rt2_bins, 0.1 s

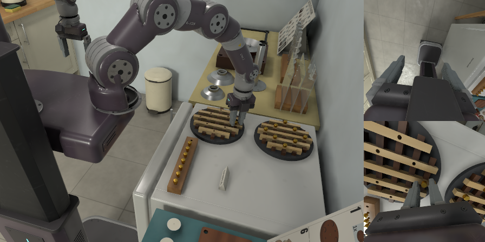R 398 -504 48, 0 1 -100, 48 -88 -1, 24. L 387 147 231, 0 0 -100, 0 -100 0, 94. Base. Camera -475 -504 704, 76 19 -62, 27 -96 3

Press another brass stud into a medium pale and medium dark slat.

0 128 128 133 128 128 128 189 128 128 128 128 128 128 0 128 128 128
